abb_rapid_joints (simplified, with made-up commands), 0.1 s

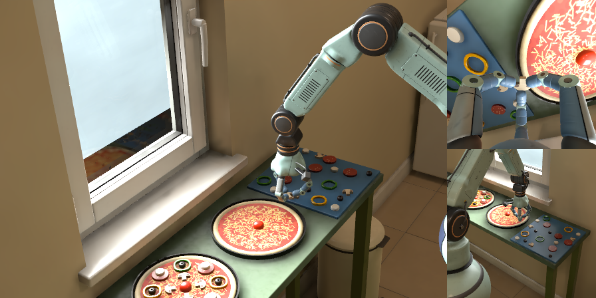R joints -2 40 99 -2 33 -21, 500 15 54, 0 -1 -100, 91 42 -1, 19, tips 0 -19 132, 15 8 132, -15 8 132. Torso joints 284. Base. Camera -81 1436 1097, 42 -76 -50, -89 -46 -5
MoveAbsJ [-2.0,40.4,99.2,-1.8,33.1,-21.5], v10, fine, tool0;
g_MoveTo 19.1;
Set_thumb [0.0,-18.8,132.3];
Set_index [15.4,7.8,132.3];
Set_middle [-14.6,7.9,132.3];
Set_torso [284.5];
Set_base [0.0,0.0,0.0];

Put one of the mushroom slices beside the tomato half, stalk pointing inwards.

MoveAbsJ [-6.4,44.4,90.2,-1.6,37.9,-7.9], v400, fine, tool0;
g_MoveTo 4.1;
Set_thumb [0.0,-17.3,131.3];
Set_index [10.7,6.8,129.7];
Set_middle [-9.9,5.7,129.7];
Set_base [0.0,-0.2,0.0];
